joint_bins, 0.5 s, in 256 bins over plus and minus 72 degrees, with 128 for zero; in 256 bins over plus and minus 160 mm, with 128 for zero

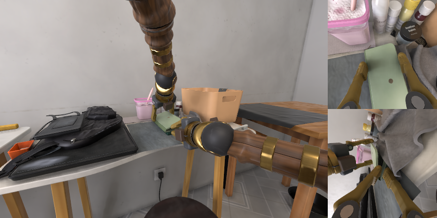R joints 58 3 102 70 0 23 -31, 605 176 24, 68 68 -26, -18 -18 -97, 5. L joints 111 -17 -25 62 11 -19 55, 708 272 46, 55 30 -78, 69 -69 22, 76. Torso joints 208. Camera 171 36 204, 90 38 -22, 39 -92 -1

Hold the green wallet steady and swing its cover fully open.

155 125 102 126 178 139 120 20 140 160 163 155 121 174 116 171 128
